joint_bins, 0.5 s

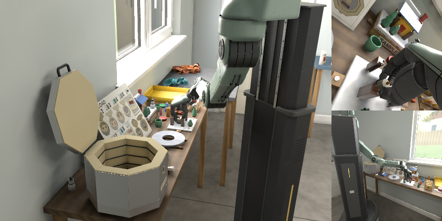R joints 114 43 44 32 -60 -71, -125 -707 41, -13 -13 -98, 56 -83 4, 14, tips 18 39 148, 31 72 150, 8 72 149, -13 52 68. Torso joints 622. Base. Camera 834 891 846, -44 -81 -38, -88 47 1

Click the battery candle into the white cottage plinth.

128 136 103 134 141 118 1 128 135 125 128 124 126 128 125 126 128 128 128 128 128 128 128
